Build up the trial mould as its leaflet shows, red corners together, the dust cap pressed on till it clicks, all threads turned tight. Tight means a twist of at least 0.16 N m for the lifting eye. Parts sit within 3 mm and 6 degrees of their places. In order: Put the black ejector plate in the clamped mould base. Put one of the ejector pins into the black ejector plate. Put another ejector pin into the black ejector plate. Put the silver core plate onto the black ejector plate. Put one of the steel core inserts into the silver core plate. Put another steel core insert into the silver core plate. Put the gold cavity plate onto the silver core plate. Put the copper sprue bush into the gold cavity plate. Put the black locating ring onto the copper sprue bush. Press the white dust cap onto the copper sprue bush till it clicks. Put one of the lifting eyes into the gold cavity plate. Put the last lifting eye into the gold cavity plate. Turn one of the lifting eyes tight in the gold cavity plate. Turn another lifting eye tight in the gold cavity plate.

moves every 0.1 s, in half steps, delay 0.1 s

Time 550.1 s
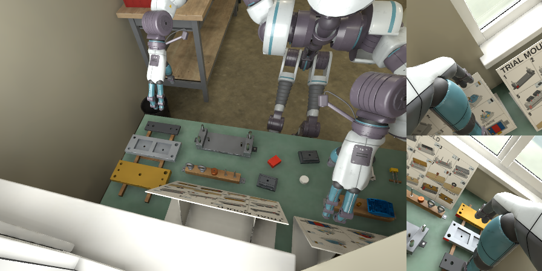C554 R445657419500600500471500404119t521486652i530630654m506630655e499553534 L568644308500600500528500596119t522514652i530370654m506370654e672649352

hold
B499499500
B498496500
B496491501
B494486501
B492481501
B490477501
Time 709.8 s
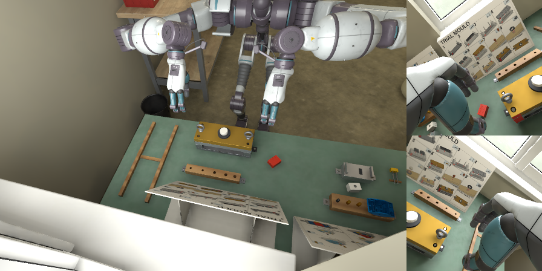C554 R461667415500600500475500403060t521518653i533598655m509599654e389652515 L545667393500600500525500597060t521482653i534402654m509402655e667616425

hold
hold
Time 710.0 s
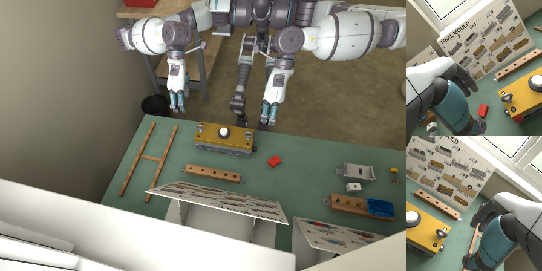C554 R461667415500600500475500403060t521518653i533598655m509599654e389652515 L545667393500600500525500597060t521482653i534402654m509402655e667616425

done
